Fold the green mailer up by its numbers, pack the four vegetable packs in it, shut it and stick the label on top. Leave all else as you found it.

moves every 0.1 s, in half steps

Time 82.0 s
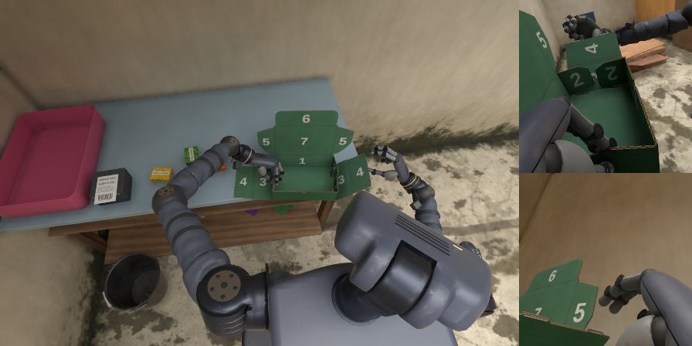C558 R594711397410518539497407537062t516508624i524585625m506585625r490540566l479539559e624719297 L506728387531587462405526481000t508460623i525450626m506446625r491457555l480458548e431671339

L498516500492500500500
L500510500494498500500
L502508498492490498500
L502510496490484498500
L502510496490482498500
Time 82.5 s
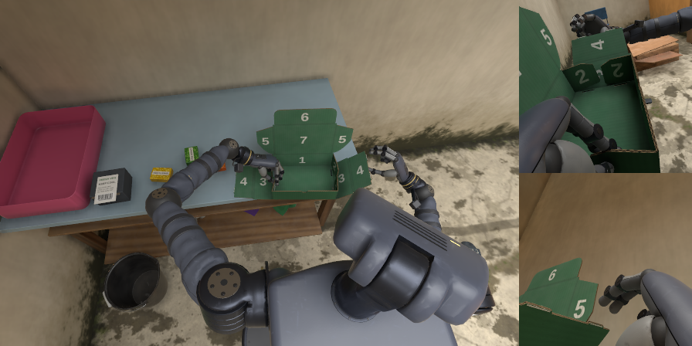C558 R593711398410519539497407538062t516508624i524585625m506585625r490540566l479539559e624719297 L506727387534588466407525473000t507460623i524451625m506445625r490457556l479458549e427670337

L504510496492482498500
L504510496494482498500e485498489
L504514496492484500500i498506498
L502518496488492503500
L500524498486498503500
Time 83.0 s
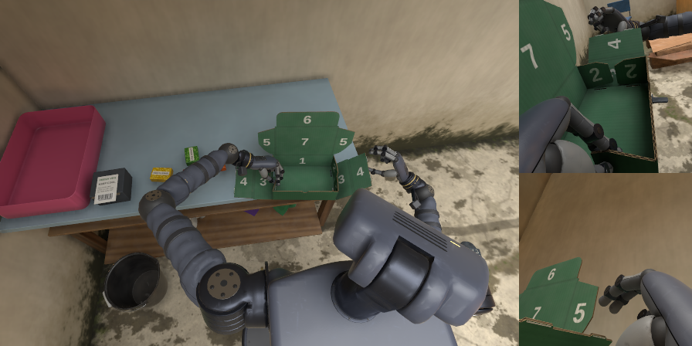C558 R593711398410519539497407538062t516508624i524585625m506585625r490540566l479539559e624719297 L507727387537587468411523461000t507459623i525451625m506444626r490457556l479458549e423669334

L500530498486500505500
L498534498486500505500i497508497
hold
hold
hold
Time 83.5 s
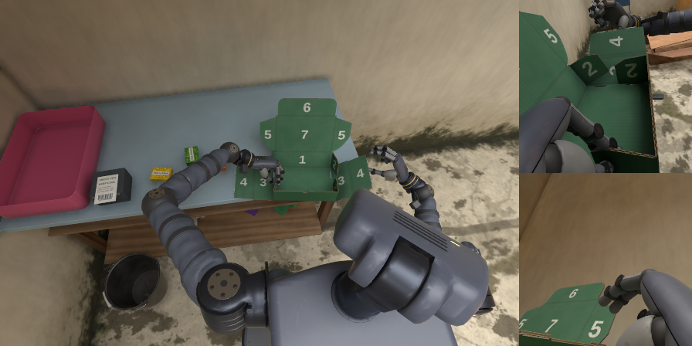C558 R593711398410519539497407538062t516508624i524585625m506585625r490540566l479539559e624719297 L507729387535587465411520460000t508459622i525450626m507444626r490457556l478458550e425669336

hold
hold
hold
hold
R518478505500516498500 L500512496500500500500
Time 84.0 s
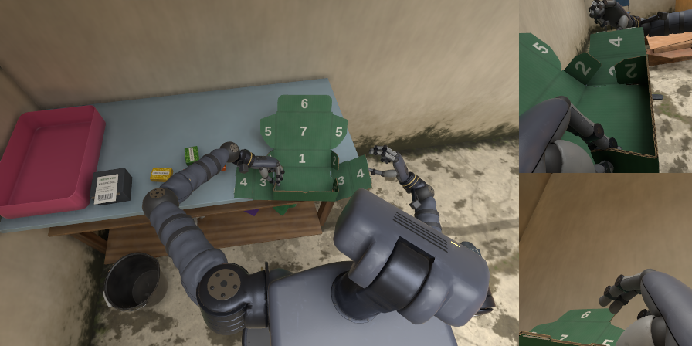C558 R594711398410519540497407538062t516508624i524585625m506585625r490540566l479539559e624719297 L507729387535586464410519460000t508459622i525450626m507444626r490457556l478458550e425669336

R535456510498530498500 L500500496504500502500
R529454517488526499500 L498492490514502509500
R511464526478514499500 L497486480525504517500
R498476536470504497500e550470508 L497482476529504519500
R490484543466498496500e561456525 L497484476531504519500
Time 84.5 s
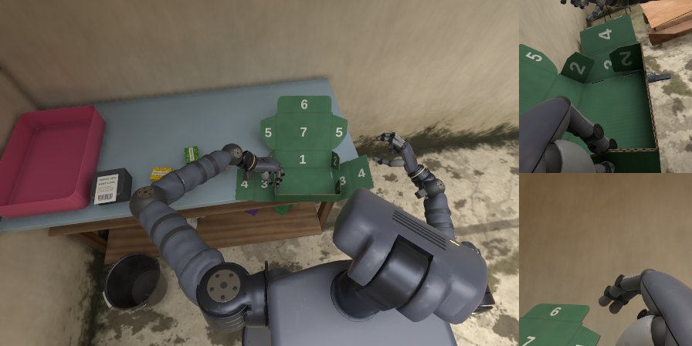C558 R598701405417529548501416554062t516508624i524585625m506585625r490540566l479539559e631717293 L506726383522595481407515466000t509460623i525452625m506445626r490457556l478458550e420662333

R486488545462496496500 L497488478531506519500t507489497i497506498m500506497
R482488545462496496500 L495490478529506517500e484454491
R480488545466498492500 L495490476529506517500
R478490545467502488500 L497490476529506515500
R476492545469504485500 L499494484516504509500
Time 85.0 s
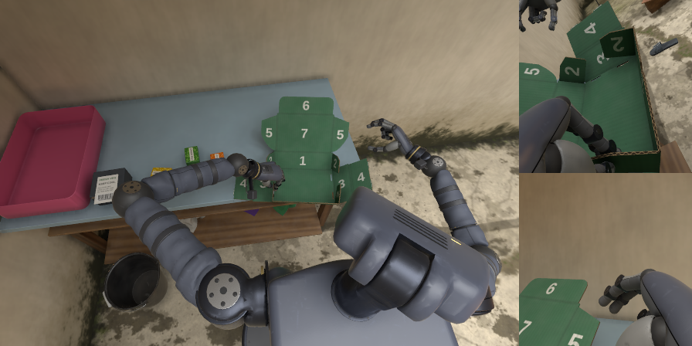C558 R593699417420549534495438578062t516508624i524585625m506585625r490540566l479539559e646701304 L504723379507600507404509474000t509460623i523452625m507445626r490457556l478458550e415650331

R472494545473506481500
R468496546475508477500 Lt506489496i499505498
R466498546477508473500 L498502500500500500500
R466498544481510469500
R464498544482512467500 L500500500t505489497i499503499
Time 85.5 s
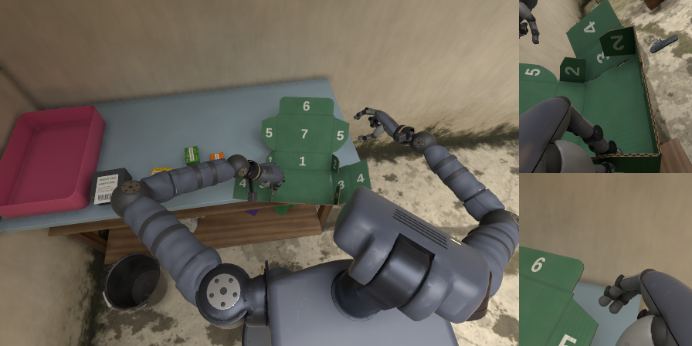C558 R585699429436572526489457590062t516508624i524585625m506585625r490540566l479539559e653679321 L504723378507600507404508474000t509460623i524453625m507445625r490457556l478458550e415650330

R462498546484512467500
R460502548484512465500
R460502548484514465500 Lt505488496
R460500546484514467500
R460500540487510471500
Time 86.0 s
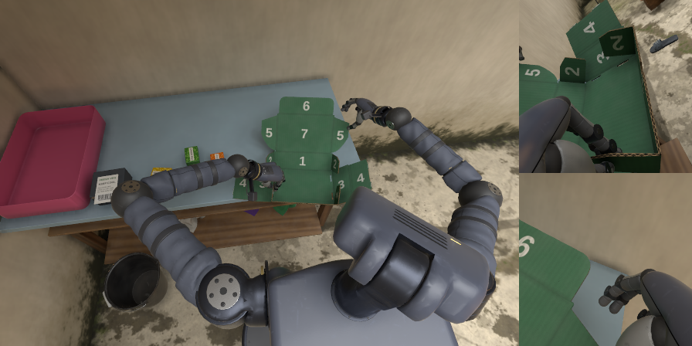C558 R576700440461590521489473596062t516508624i524585625m506585625r490540566l479539559e641671340 L504723379507600507404508474000t508460623i524452625m507445626r490457556l478458550e415650330

R459502530489508476500e446478551
R463500514493504486500
R466498504
R468500507500496500500
R469502515502492500500
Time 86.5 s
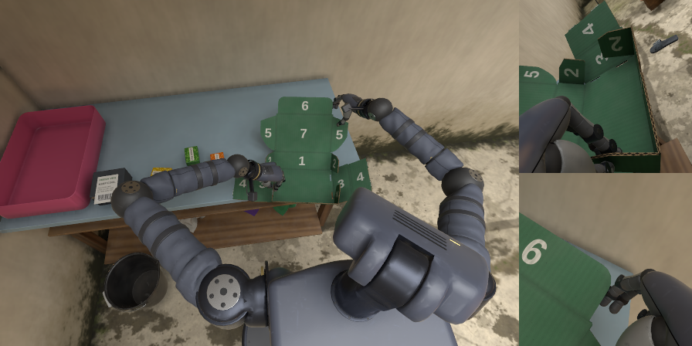C558 R567700445472595516488480597062t516508624i524586625m506585625r490540566l479539559e631668348 L504723378507600507404508474000t508459623i524452625m507445626r490457556l478458550e415650330

R471500521500488500500
R471500523500488500500
R475500521500490500500
R477500519502490500500 Lt504489496i499503499
R479500517502490500500
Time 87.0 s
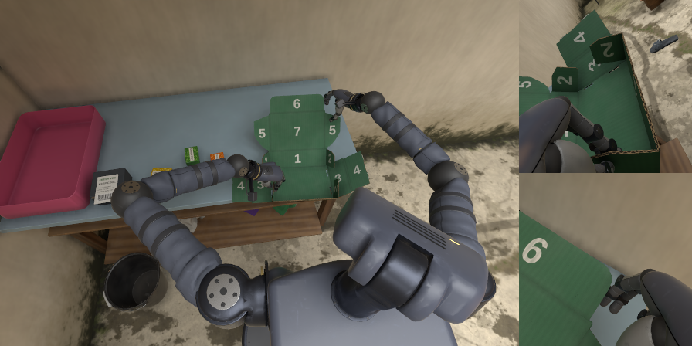C558 R559700451470595514478479595062t516508624i524586625m506585625r490540566l479539559e622667353 L504723379507600507404508474000t508459623i524451625m507445626r490457556l478458550e415650330

R479500515500492500500
R479498515500492500500
R483498515500494502500
R496502508499500512500
R514506499497508524500
